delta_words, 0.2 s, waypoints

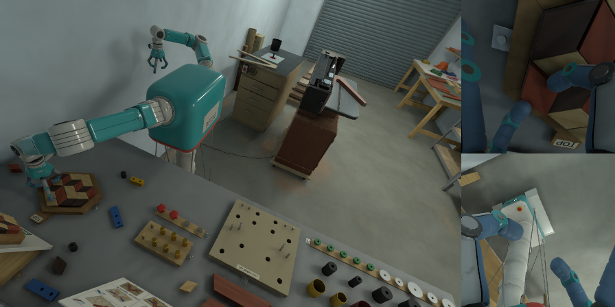R -353 653 1460, -1 100 0, 100 1 3, 40, tips 0 -27 112, 97 0 108, 0 27 111, -96 0 108. L -604 855 604, 0 100 -1, 78 0 63, 27, tips 0 21 111, 82 0 120, 0 -20 111, -97 0 108. Base. Camera 893, 13 66 74, 98 -19 0

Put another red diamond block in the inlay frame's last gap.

Rt500500500i500500500m500500500r500500500 L down 1 open 1t500502500i498500501m500499500r500500501 B500500500
